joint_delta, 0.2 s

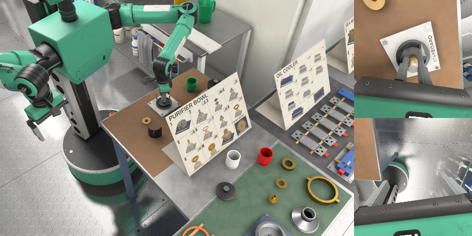R joints -5 125 19 103 127 -92 22, 465 -452 353, 0 0 -100, 0 -100 0, 110. L joints 95 33 -102 113 -90 80 -54, 506 99 56, 0 0 -100, -73 68 0, 20. Torso joints 565. Base. Camera 1162 -735 1115, -37 54 -75, 82 57 0

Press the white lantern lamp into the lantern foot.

R500500500500500501500500 L500499500498500502500480 B500500500
